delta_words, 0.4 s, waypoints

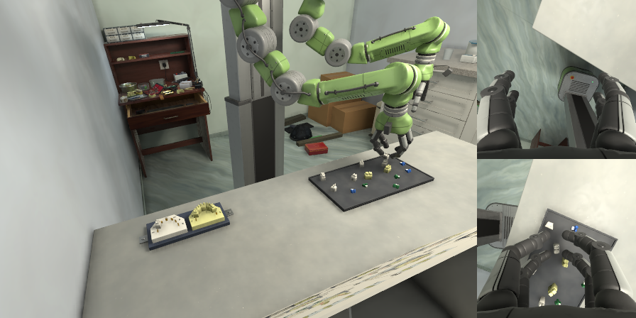R 459 442 755, 20 96 20, 71 0 -71, 18, tips 18 -17 147, 18 17 147, -18 17 147, -18 -17 147. L 662 383 1010, 0 100 0, -66 0 -75, 126, tips 18 74 147, 18 -74 147, -18 -74 147, -18 74 147. Base. Camera 504, -4 50 86, 100 7 0

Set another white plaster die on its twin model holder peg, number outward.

R down 5 near 1t500500500i500500500m500500500r500500500 L right 0 tipaway 0 B500500500
